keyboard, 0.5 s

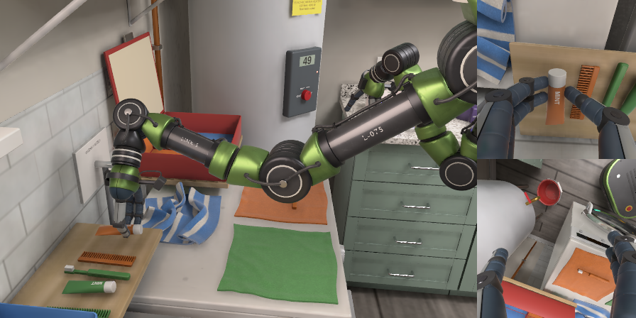R 388 435 1248, -16 98 13, 31 18 -93, 126, tips 0 -75 146, 12 74 147, -12 74 147. L -236 524 769, -3 100 0, -13 0 -99, 19, tips 0 18 144, 12 -18 146, -12 -18 146. Base. Camera 628, 0 42 91, 100 -1 0

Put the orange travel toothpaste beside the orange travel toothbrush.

L> d37 r5 w18 k1 e9 j2 x15
